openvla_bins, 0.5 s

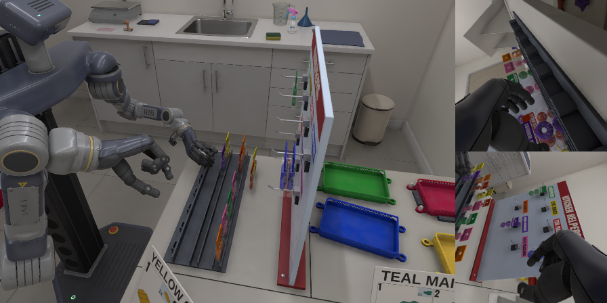R -129 59 595, 60 70 39, 47 -70 55, 16, tips 15 25 125, 15 68 126, 7 44 74, -10 41 66, -21 39 60. L -59 21 1163, 91 40 8, 19 -60 78, 63, tips 15 -8 125, 21 -86 125, 4 -86 126, -13 -86 121, -28 -89 109. Base. Camera 788, 0 -80 -60

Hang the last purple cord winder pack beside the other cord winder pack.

128 128 128 128 128 128 42 128 128 128 128 128 128 128 128 128 128 128 128 128 128 128 135 130 132 128 128 128 168 128 128 128 128 128 128 128 128 128 128 128 128 128 128 128 128 128 128
